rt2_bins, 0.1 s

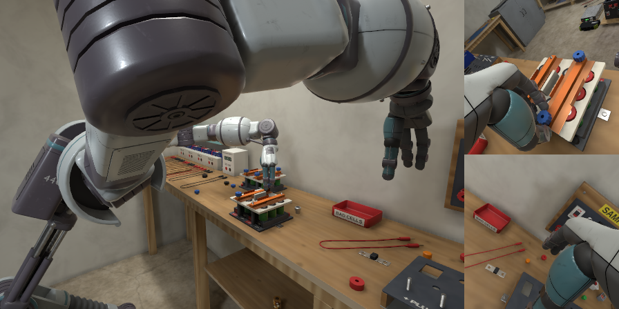R 584 -637 311, 0 0 -100, 100 0 0, 119, tips 21 -14 152, 30 130 154, 6 130 155. L 707 -108 110, 1 -1 -100, 62 78 0, 18, tips 21 -38 153, 33 -85 156, 8 -67 150. Base. Camera -54 -834 464, 60 77 -20, 78 -62 -3

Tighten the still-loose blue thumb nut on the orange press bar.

0 128 128 128 128 128 128 0 128 128 128 128 128 128 128 128 128 128 128 128 128 128 128 164 128 128 128 128 127 128 128 123 128 128 128 128
